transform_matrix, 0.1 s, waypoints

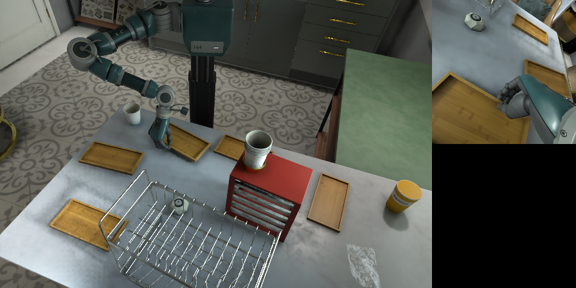R 379 -142 25, -14 23 -96, 81 -54 -24, 1, tips 15 37 125, 25 53 125, 4 54 125, -10 40 59, -21 38 54. Base. Camera 1241 6 947, -69 5 -73, 2 100 5
matrix: 0.571 0.810 -0.135 0.379 0.813 -0.536 0.227 -0.142 0.111 -0.239 -0.965 0.025; gripper: 0.001; thumb: 0.015 0.037 0.125; index: 0.025 0.053 0.125; middle: 0.004 0.054 0.125; ring: -0.010 0.040 0.059; little: -0.021 0.038 0.054
base: 0.000 0.000 0.000

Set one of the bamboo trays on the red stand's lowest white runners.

matrix: 0.570 0.810 -0.136 0.379 0.814 -0.535 0.228 -0.142 0.112 -0.240 -0.964 0.063; thumb: 0.020 0.073 0.106; index: 0.020 0.037 0.117; middle: 0.005 0.038 0.116; ring: -0.010 0.040 0.060; little: -0.020 0.038 0.054
